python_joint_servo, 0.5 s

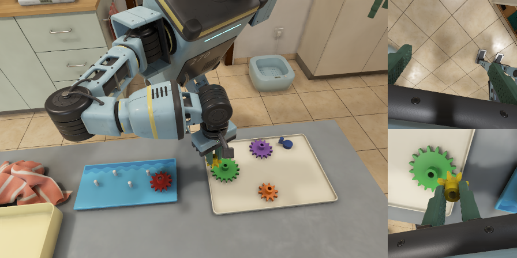R joints 127 64 -94 122 -87 88 -113, 437 -286 94, 2 2 -100, -16 -99 -2, 20. L joints 15 114 23 84 112 -98 3, 442 562 264, 0 0 -100, 0 -100 0, 110. Torso joints 354. Base. Camera 711 -571 673, -52 41 -75, 65 76 -3
right.servo_j([2.217, 1.108, -1.644, 2.132, -1.520, 1.540, -1.964])
right.gripper.move(0.020)
left.servo_j([0.266, 1.985, 0.403, 1.461, 1.960, -1.712, 0.058])
left.gripper.move(0.110)
torso.move(0.354)
base.move(0.000, 0.000, 0.000)

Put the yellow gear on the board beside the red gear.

right.servo_j([2.199, 1.500, -1.610, 2.303, -1.529, 1.584, -2.046])
right.gripper.move(0.000)
left.servo_j([0.265, 1.986, 0.403, 1.460, 1.960, -1.712, 0.058])
